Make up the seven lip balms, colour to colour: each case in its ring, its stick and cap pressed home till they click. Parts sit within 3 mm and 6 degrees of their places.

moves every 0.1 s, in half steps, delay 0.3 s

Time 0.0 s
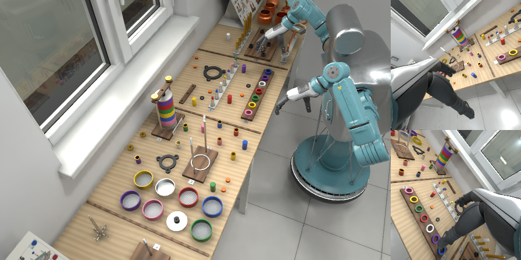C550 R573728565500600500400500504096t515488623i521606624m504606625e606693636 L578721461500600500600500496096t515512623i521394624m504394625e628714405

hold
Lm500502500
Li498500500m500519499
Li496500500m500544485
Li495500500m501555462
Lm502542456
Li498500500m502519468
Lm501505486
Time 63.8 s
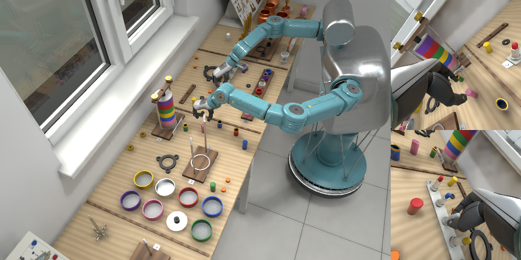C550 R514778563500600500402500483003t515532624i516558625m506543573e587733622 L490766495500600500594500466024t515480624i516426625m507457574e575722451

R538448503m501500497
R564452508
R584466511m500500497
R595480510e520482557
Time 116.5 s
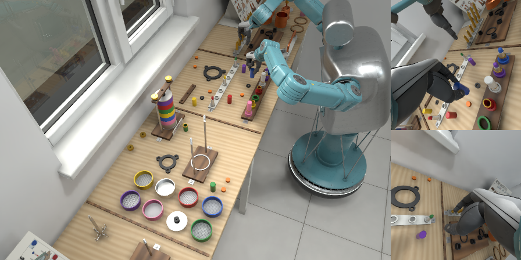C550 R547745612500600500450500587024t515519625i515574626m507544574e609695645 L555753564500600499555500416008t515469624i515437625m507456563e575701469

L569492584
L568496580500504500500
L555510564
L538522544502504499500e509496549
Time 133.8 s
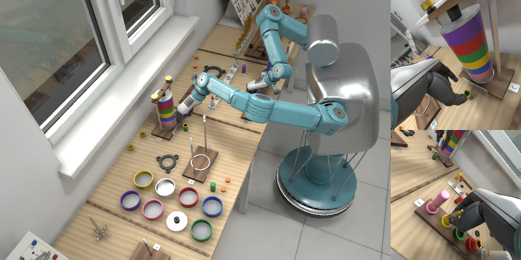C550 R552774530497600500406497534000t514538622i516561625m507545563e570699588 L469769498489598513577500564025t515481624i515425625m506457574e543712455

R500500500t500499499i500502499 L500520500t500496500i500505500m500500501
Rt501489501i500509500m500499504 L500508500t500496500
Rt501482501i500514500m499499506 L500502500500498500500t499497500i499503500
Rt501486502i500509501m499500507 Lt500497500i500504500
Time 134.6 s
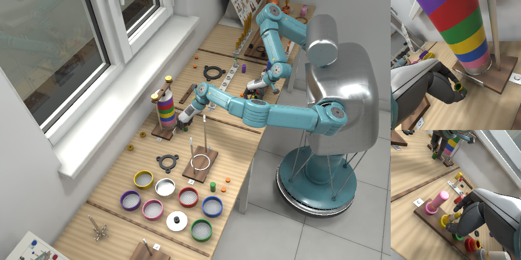C550 R551773530498600500406498534024t515521623i515575625m506544568e571698588 L469782498489599513576500565012t515472624i515434625m506457574e541718455

R500482500500498500500 L500482500500512500500t501491497i502509497m500500497
R498462501500496500500 L504462503498522501500t501486495i502515495e508472480
R499440507500494500500 L519444515498526501500t501486496m500500497
R497432517500494500500 L536440531500526500500t501486496m500500497
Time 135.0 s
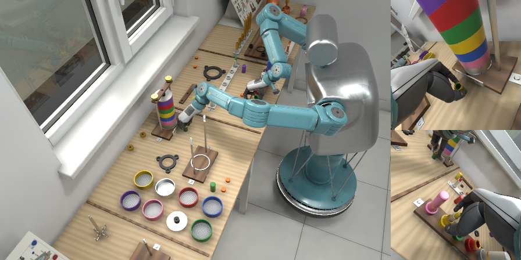C550 R552773530498600500406498534025t515519624i515575625m506543574e571698588 L469781499489599513576500564009t515471624i515436626m506457574e541718455

R491450549501496497500 L554450549502526499500t501486496m500500497
R484478584501496497500 L568466559499526498500m500500497
R482498601500496500500e541516607 L577482568499526498500e511470504
R483504603500494500500e550522607 L581490571500526500500m500500497e513472512
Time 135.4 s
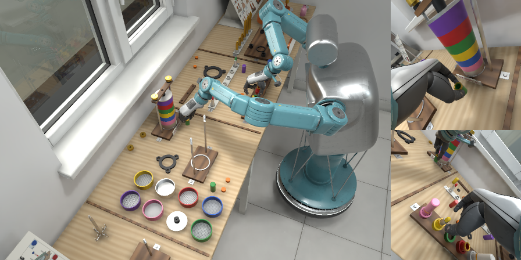C550 R551762531498600500405498531025t515519624i515575625m506543574e575693594 L473771502491599514586501550007t516470624i515438625m506457571e544711451

R482506601e553530601 L583496566500526500500
R482508601502496499500e558538596 L584498563501526497500m500500497
R482508601502494499500e566540590 L588500558501526497500
R483506603 L593500554499526498500m500499498
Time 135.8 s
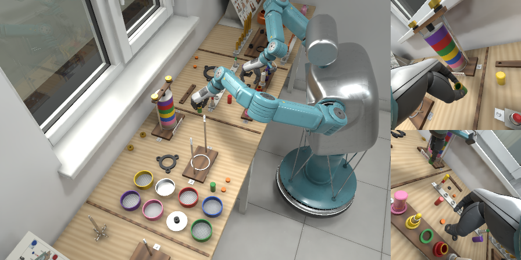C550 R548759551499600500404499527025t515519624i515575625m506543574e584696615 L488766515494599515594501533007t516469624i515438625m506457568e546705451

R482506601500496500500 L594498549500524500500
R482508601500496500500 L596498543502524499500
R480508602500496500500 L597498536501526497500m500499499e509482509
R482506601500494500500 L599498531499526498500e512478514
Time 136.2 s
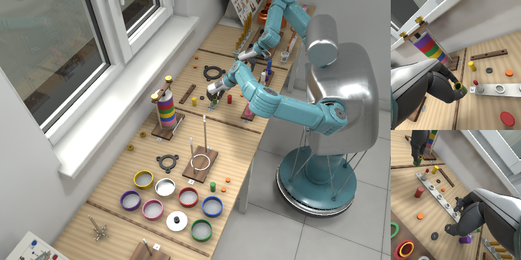C550 R544761572499600500403499524025t515519624i515575625m506543574e597705634 L507766528497599516599501514008t516469624i515438625m506456565e548701453

R482506601502494499500 L601500527500526500500e512480519
R483508599502496499500 L603500526500526500500
R486506583500496500500 L603504522499526498500
R490504564500496500500 L599510522499526498500
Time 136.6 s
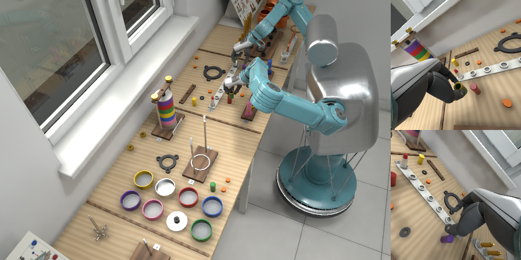C550 R540762594500600499402500521025t515519624i515575625m506543574e613715645 L528765536500599517600500496008t516469624i515438625m506455563e549697456

R493502535 L576520517499526498500
R496500511 L553528511501524497500e497508517
L527520504501516497500
hold
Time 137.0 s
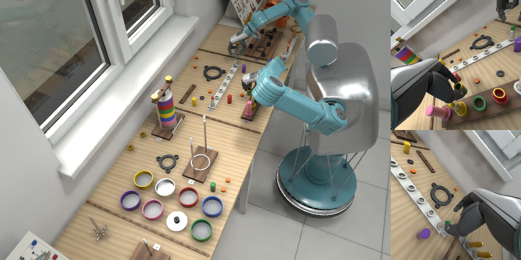C550 R538764612500600500402500517025t515519624i515575625m506543574e622722649 L550766541503599516597501477008t516469624i515437625m506455563e551695461

hold
L498500501
hold
hold
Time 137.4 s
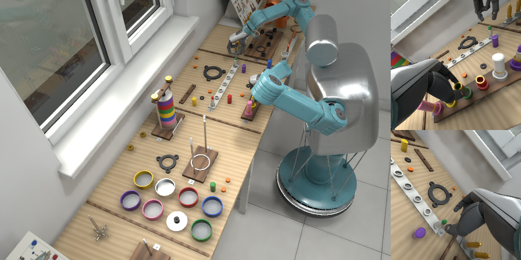C550 R537764613500600500402500517025t515519624i515575625m506543574e622722649 L558770542506599516594500465008t516469624i515438625m506455563e551696464

L498510501
L496520502
L496524502
L498522501
